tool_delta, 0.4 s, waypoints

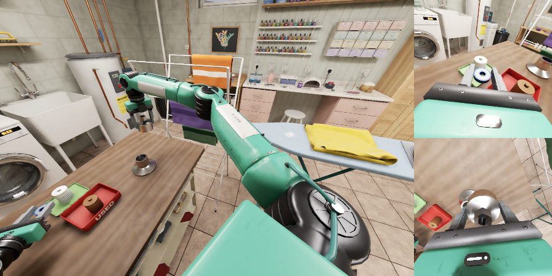R -323 355 625, 0 100 -1, 73 0 68, 73. L -573 479 247, -34 21 92, 94 0 34, 39. Base. Camera 577, 0 58 81, 100 0 0

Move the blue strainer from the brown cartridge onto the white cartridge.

R500501500500500500486 L500489499498500500496 B500500500
